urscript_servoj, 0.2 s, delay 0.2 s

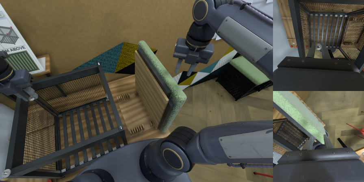R joints -17 -16 -14 102 -24 93 42, 290 -328 526, 3 0 -100, -64 -77 -2, 36. L joints -10 15 -7 88 -19 79 4, 453 264 455, 0 0 -100, -5 -100 0, 22. Torso joints 577. Base. Camera 39 -27 880, 53 -22 -82, -38 -92 0
servoj([-0.2968, -0.2803, -0.2397, 1.7786, -0.4213, 1.6228, 0.7333]) # right
rq_move(172) # right
servoj([-0.1696, 0.2654, -0.1248, 1.5302, -0.3235, 1.3755, 0.0623]) # left
rq_move(204) # left
set_torso([0.577])
set_base([0.000, 0.000, 0.0000])

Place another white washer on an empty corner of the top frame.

servoj([-0.3020, 0.1660, -0.0225, 1.7444, -0.3444, 1.3450, 0.0804]) # left
rq_move(217) # left
set_base([0.000, 0.000, 0.0001])
